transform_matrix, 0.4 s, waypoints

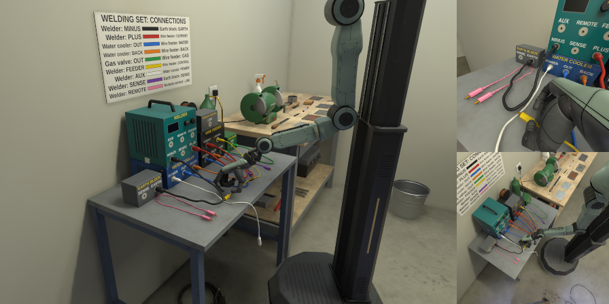R 503 90 823, 13 42 -90, 95 -31 0, 14, tips 22 33 129, 23 79 130, 8 52 89, -14 49 79. Base. Camera 450 1273 1480, 4 -93 -37, -100 -4 0
matrix: 0.277 0.952 0.131 0.503 0.853 -0.307 0.421 0.090 0.441 -0.005 -0.897 0.823; gripper: 0.014; thumb: 0.022 0.033 0.129; index: 0.023 0.079 0.130; middle: 0.008 0.052 0.089; ring: -0.014 0.049 0.079
base: 0.000 0.000 0.000

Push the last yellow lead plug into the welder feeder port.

matrix: 0.287 0.948 0.140 0.505 0.850 -0.319 0.419 0.096 0.442 -0.002 -0.897 0.800; middle: 0.008 0.053 0.090
